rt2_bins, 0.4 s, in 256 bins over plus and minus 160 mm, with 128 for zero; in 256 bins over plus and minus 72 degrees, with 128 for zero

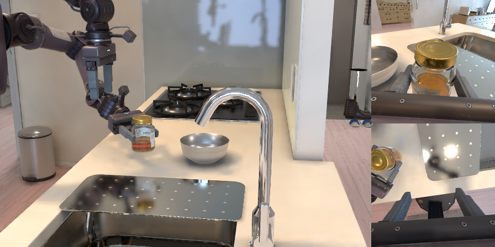R 482 79 250, 0 0 -100, 17 -98 0, 80. L 523 225 93, 84 -49 -21, -50 -86 0, 68. Camera 1168 -953 495, -38 88 -26, 92 40 -1

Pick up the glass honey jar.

0 138 126 99 128 128 133 70 120 52 128 127 128 123 150
